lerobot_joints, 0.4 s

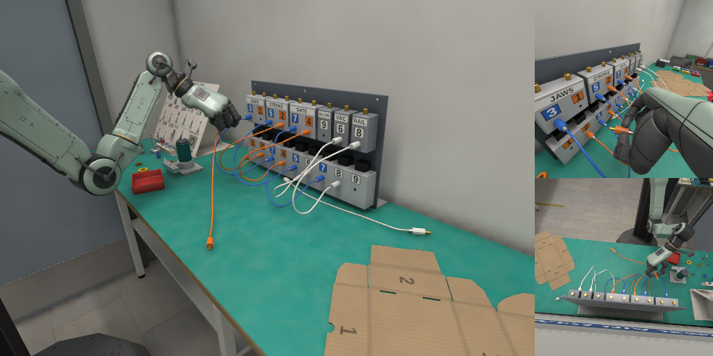R joints -40 26 114 -38 -106 77, 610 291 937, 36 32 -87, 65 -76 -1, 2, tips 22 40 128, 26 68 130, 8 54 76, -14 52 67. Torso joints 528. Base. Camera 516 -690 1194, 19 89 -41, 97 -23 -5
{"j1.pos": -40.2, "j2.pos": 26.1, "j3.pos": 113.6, "j4.pos": -38.2, "j5.pos": -106.4, "j6.pos": 77.4, "grip.pos": 1, "thumb_x.pos": 22.4, "thumb_y.pos": 40.2, "thumb_z.pos": 128.3, "index_x.pos": 25.6, "index_y.pos": 67.8, "index_z.pos": 130.2, "middle_x.pos": 8.4, "middle_y.pos": 54.1, "middle_z.pos": 75.9, "ring_x.pos": -13.6, "ring_y.pos": 51.7, "ring_z.pos": 67.3, "t1.pos": 527.8, "forward.pos": 0.0, "left.pos": 0.0, "turn_left.pos": 0.0}

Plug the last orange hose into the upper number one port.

{"j1.pos": -42.3, "j2.pos": 36.9, "j3.pos": 93.8, "j4.pos": -46.9, "j5.pos": -109.0, "j6.pos": 93.6, "grip.pos": 0, "thumb_x.pos": 23.3, "thumb_y.pos": 47.5, "thumb_z.pos": 124.9, "index_x.pos": 26.1, "index_y.pos": 60.7, "index_z.pos": 126.2, "middle_x.pos": 8.4, "middle_y.pos": 54.0, "middle_z.pos": 76.1, "ring_x.pos": -13.6, "ring_y.pos": 51.6, "ring_z.pos": 67.6, "t1.pos": 527.7, "forward.pos": -0.1, "left.pos": 0.0, "turn_left.pos": 0.0}
